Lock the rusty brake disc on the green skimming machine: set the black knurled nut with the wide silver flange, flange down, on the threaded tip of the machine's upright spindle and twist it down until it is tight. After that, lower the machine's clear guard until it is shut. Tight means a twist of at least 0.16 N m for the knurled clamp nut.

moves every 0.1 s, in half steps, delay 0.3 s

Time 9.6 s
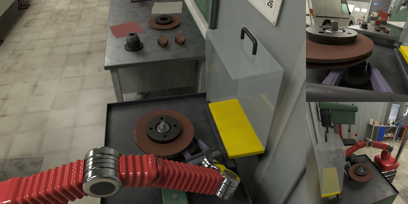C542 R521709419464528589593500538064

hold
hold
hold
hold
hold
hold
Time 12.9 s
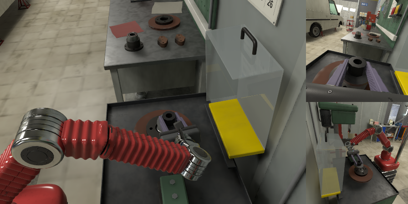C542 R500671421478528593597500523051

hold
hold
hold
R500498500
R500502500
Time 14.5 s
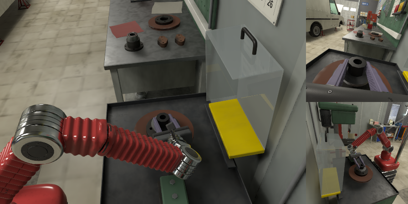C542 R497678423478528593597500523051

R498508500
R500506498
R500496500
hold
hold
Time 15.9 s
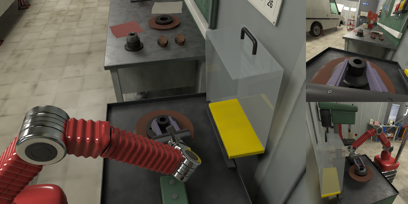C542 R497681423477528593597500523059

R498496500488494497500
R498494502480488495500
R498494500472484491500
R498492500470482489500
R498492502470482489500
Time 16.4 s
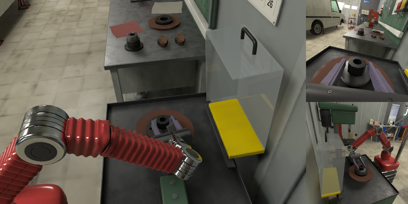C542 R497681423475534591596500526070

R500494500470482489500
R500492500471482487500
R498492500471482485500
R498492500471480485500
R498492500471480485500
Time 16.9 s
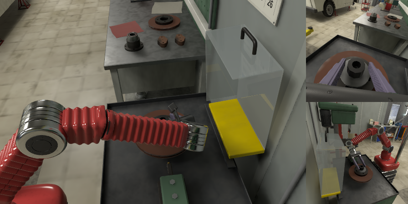C542 R497679423466559573591500542070

R500494500473482483500
R498494498475482481500
R500494496475482481500
R500496496473482479500
R500498496475482479500
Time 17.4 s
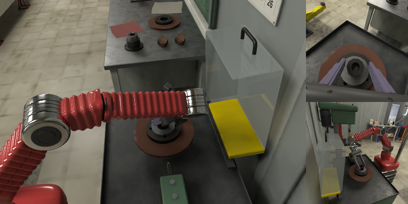C542 R497678423466582547581500559070

R498498496475482479500
R500498496477482477500
R500498496477482475500
R500500496477482475500
R500500496479482477500
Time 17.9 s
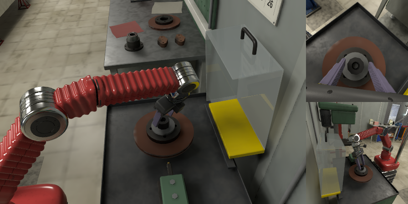C542 R497678422476594524571500570070

R500498496483482477500
R500496496487486481500
R500498498489490486500
hold
R498498500498498496500
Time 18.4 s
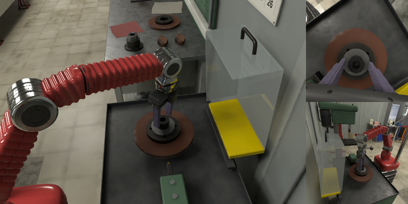C542 R498678421495600505558499581070

hold
hold
R500506500
R500514498
R500518498
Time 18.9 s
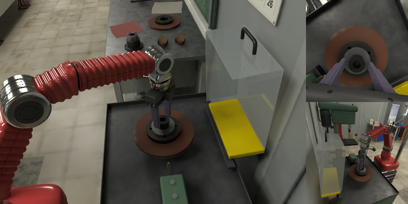C542 R498678421500600501556499583070

R500516498500498500500
R500514498
R500510498
hold
hold
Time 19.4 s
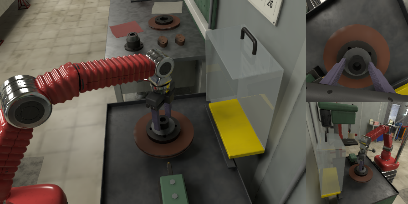C542 R498682420500600500555500584070

R498498500500500500468
hold
hold
hold
hold
hold
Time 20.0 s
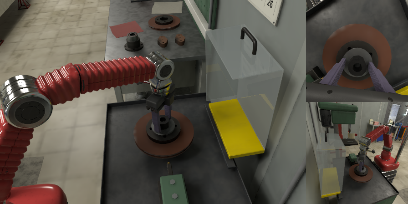C542 R498684420500600500555500584062

hold
hold
R500498498500520502500
R500498498500544502500
R500498498500568500500
R500498498500586500500
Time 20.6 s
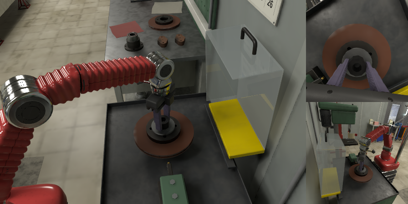C542 R498684420500600500559500581051

R500498498500594502500
R500498498500596502500
R500498498500596502500
R500498498500596502500
R500498498500594502500
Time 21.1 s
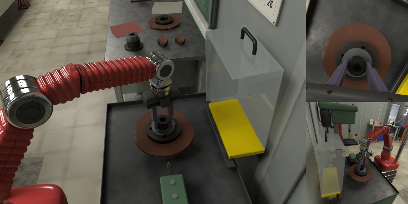C542 R498684420500600500600500509051

R500498498500592502500
R500498498500578502500
R500498498500558502510
R500498498500532502509
hold
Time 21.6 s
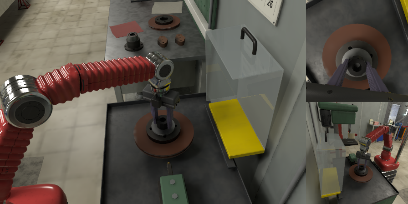C542 R498684420501600500580499440051

hold
hold
hold
R498498500502494502500
R498496500502468500500
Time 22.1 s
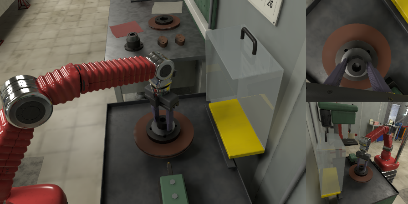C542 R498684420500600500571500430060

R500496500500438500500
R498498502500416498500
R498500500500406498500
R498496500500404500500
R500496500500404500500
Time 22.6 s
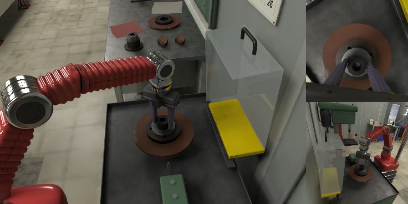C542 R498684420500600501596500471060

R500498500500404500500
R500498500500404498500
R500498500500404498500
R498496500500404500500
R498498500500404500500
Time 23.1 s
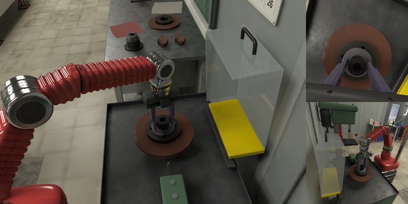C542 R498684420500600500588500548060

R500498500500404498500
R500498500500404498500
R500498500500404500500
R498498500500404500500
R498498498500404498500
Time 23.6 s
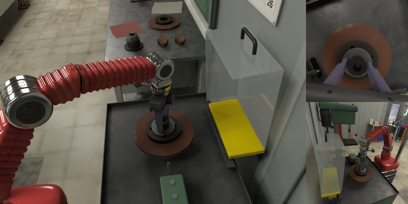C542 R498684420500600500509500600060

R498496500500404498500
R500496500500404500500
R500498500500404500500
R500498500500404498500
R500498500500404498500
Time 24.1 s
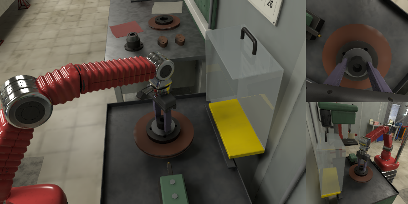C542 R498684420500600501435499576060

R500498500500404498500
R500498500500404498500
R498496500500404498500
R498498500500404500500
R498498500500404500500
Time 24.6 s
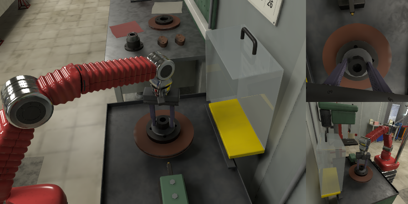C542 R498684420500600501401500489060

R500498500500404498500
R500496500500414498500
R500498500500426500500
R500498500500450500500
hold
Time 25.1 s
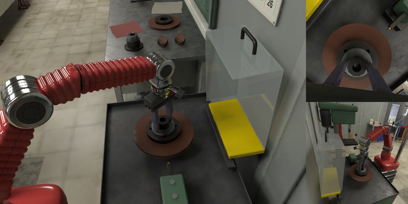C542 R498684420500600500442500419060

hold
R498498500500500500478
hold
hold
hold
hold
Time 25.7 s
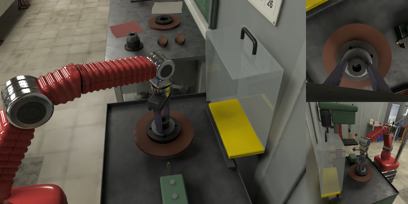C542 R498684420499600500455500411060

hold
R500498498500502500500
R500498498500518500500
R500498498500542500500
R500498498500566500500
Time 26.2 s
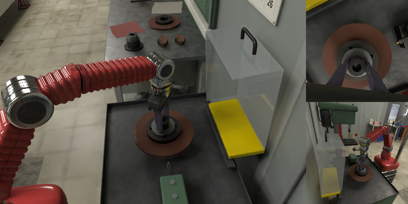C542 R498684420499600500453500411051

R500498498500586500500
R500498498500596500500
R500498498500598502500
R500498498500598502500
R500498498500598502500
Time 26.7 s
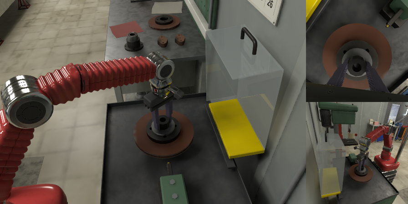C542 R498684420500600500411500454051

R500498498500598502500
R500498498500598502500
R500498498500598502500
R500498498502600502500
R500498498502600502500
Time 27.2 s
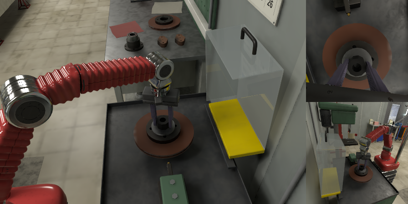C542 R498684420501600500412501548051

R500498498502598502500
R500498498502598502500
R500498498502598502500
R500498498502598502500
R500498498504598502500
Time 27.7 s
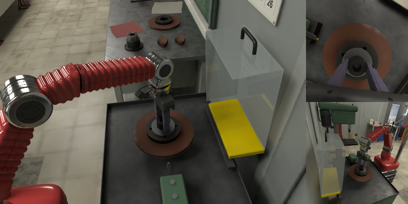C542 R498684420501600499484501599051

R500498498504600502500
R500498498502600502500
R500498498502584502500
R500498498502546500500
hold
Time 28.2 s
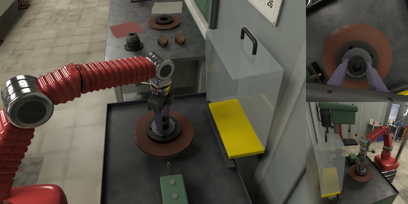C542 R498684420500600499560501580051

R500498498502502500500
hold
R500498498502508500500
R500498498502528500500
R500498498502544500500
R500498498502552500500
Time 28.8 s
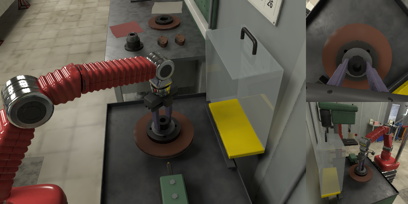C542 R498684420500600499576500565051

R500498498502554500500
R500498498502556500500
R500498498502556500500
R500498498502556500500
R500498498502556500500
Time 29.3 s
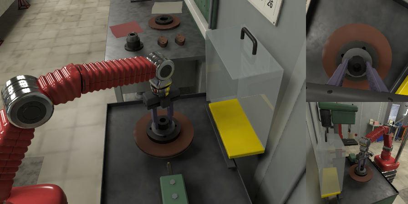C542 R498684420500600499596500530051

R500498498502556500500
R500498498502552500500
R500498498502540500500
R500498498502526500500
R500498498502516500500
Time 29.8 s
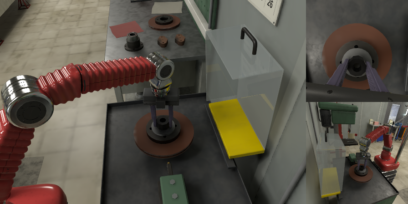C542 R498685420500600500598500480051

hold
hold
R500498500500500500500
hold
hold
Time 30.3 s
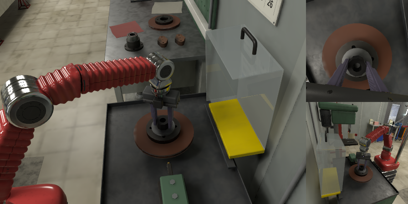C542 R498685420500600500594500466051

hold
R500498500500500500510
R500498500500500500509
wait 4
R498492500
R498472500500502500500
R500446498502502498500
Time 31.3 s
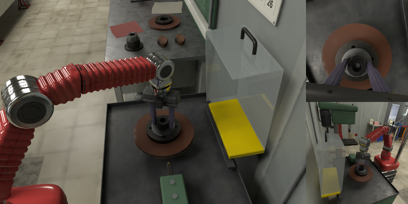C542 R498685420500600500594500466060

R504424498502498492500
R508408500503492484500
R512404503501488474500
R518404501501486466474
R522406503504484464500
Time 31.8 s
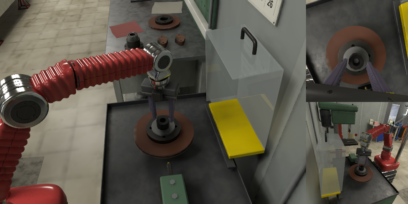C542 R499668420508600502595493469060

R524404503504482464500
R522404503503484466500
R522402503504484464500
R524402503504484464500
R524402503504484464500
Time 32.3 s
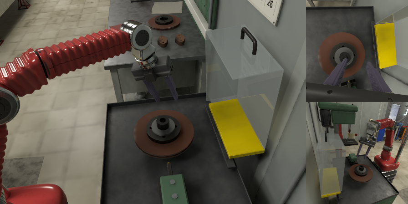C542 R505645421535593507592466481050

R526404503504484464500
R532402505504484464500
R540406504504484464500
R548412502506484464500
R556416498506484464500
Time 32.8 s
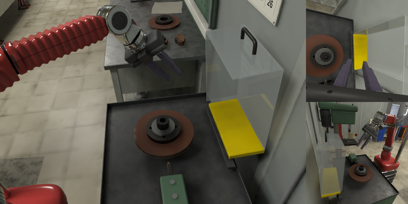C542 R513617422564575518577436493034

R566422499504484464500
R576432499504484464500
R582442497504484464500
R586452498506484462500
R586460498506484464500
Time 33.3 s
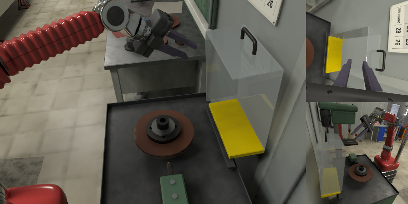C542 R528599422579554530556417500034

R586472494503488470500
R582480493503492476500
R566490495
R546496496
R522496497
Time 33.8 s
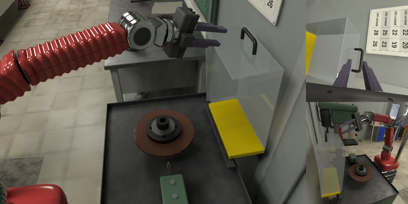C542 R551590421586530542531405503034

hold
hold
hold
R516502509
R533508515500498498500
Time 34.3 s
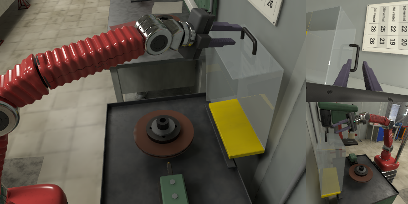C542 R557590421586528542530405503034

R549516524
R553512526
R551514526
R543510522
R531508517
R522504511
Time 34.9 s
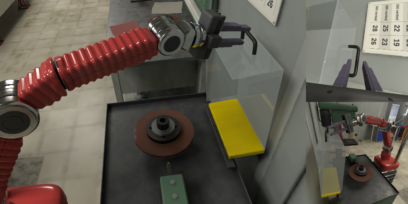C542 R569594427586528543529404503034

R510500504
hold
hold
R500496500500500500466
hold
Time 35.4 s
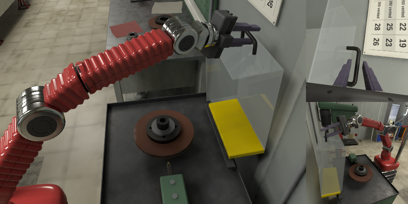C542 R574596429586527543529404503034

hold
hold
hold
hold
R498498500
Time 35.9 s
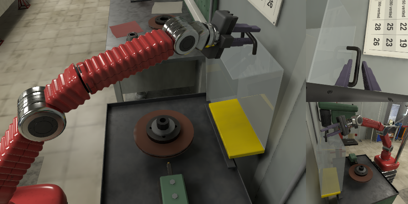C542 R574596429586528543529404503021

hold
R496498500
R484496499500500502500
R470496497500500504500
R448494496500502506500
R432496493500502510500
R414498492497502514500
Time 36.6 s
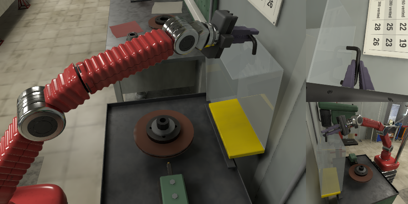C542 R573595429586528543529404503011

R404502490497502516500
R394506490497502516500
R388512489497502516500
R386518487497502518500
R388524487497502518500
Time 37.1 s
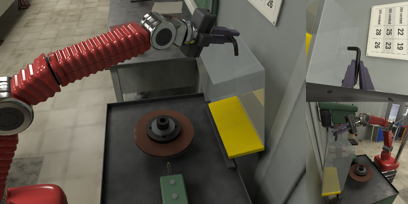C542 R551596427584536541538407504012

R390530487497502516500
R392536487497502516500
R394542488497502518500
R398548488497502518500
R401554486495502518500
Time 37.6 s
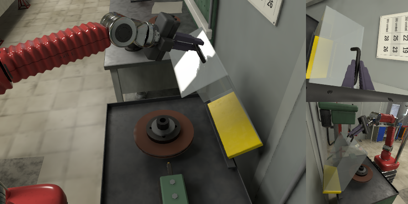C542 R523602424580547538549413505011

R403560486495502518500
R407566486495504520500
R409570486495504520500
R414576486495502520500
R418578487495502518500
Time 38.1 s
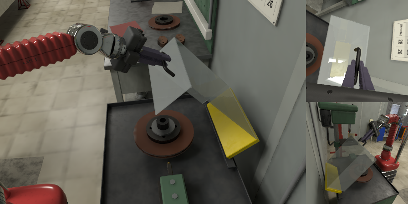C542 R500614422575556536558419505012

R422584487495504518500
R424588489495504518500
R428592489495502520500
R434594489495502518500
R440596489495502518500
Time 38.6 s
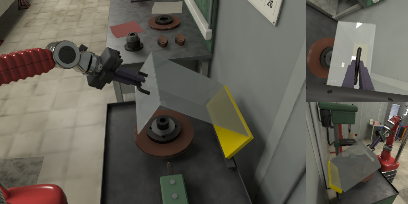C542 R477635420567567533569428506011

R444598490493502518500
R450596490493502518500
R456594490493502518500
R464584492493502514500
R472574493494502512500
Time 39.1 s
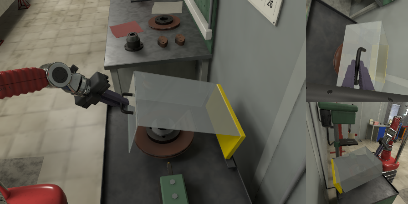C542 R463656418559574531576436507012

R478562493496502512500
R482554493496502512500
R486542495
R490532496498500506500
R492526496498500506500
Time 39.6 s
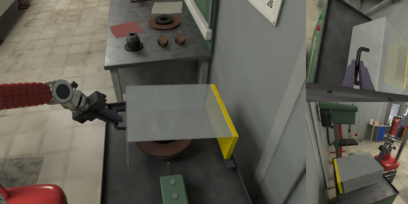C542 R455675417552581528583444508012

R494520496
R496516496496500504500
R496512496
R496510496
R496510496
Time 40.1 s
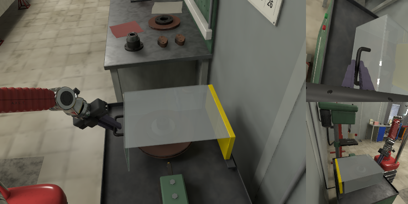C542 R453682417550582527584447508012

R498510496498500504500
R498510496
R498506496
hold
hold
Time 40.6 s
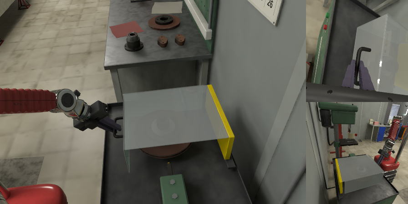C542 R452685417548583527585448508012

R498508496
R498510496
R500498500500500500500
R500498498498500500500
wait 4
R500498498498500500517
R500498496
hold
hold
